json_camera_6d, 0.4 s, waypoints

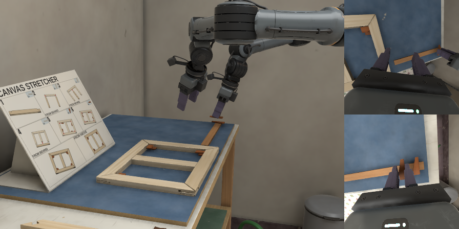R 186 -2 1627, -35 89 30, 28 -21 94, 19. L 52 -44 1363, -18 74 65, 59 -44 67, 60. Base. Camera 460, 1 -97 -24
{"right": {"position": [0.186, -0.002, 1.627], "rotation": [-0.896, -0.410, 0.171, 0.276, -0.212, 0.938], "gripper": 0.019}, "left": {"position": [0.052, -0.044, 1.363], "rotation": [-0.785, -0.505, 0.360, 0.593, -0.443, 0.672], "gripper": 0.060}, "base": [0.000, 0.000, 0.000]}

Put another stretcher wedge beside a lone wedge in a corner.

{"right": {"position": [0.163, -0.041, 1.590], "rotation": [-0.822, -0.468, 0.325, 0.276, 0.172, 0.946], "gripper": 0.013}, "left": {"position": [0.075, -0.046, 1.402], "rotation": [-0.894, -0.346, 0.286, 0.429, -0.846, 0.317], "gripper": 0.050}, "base": [0.000, 0.000, 0.000]}
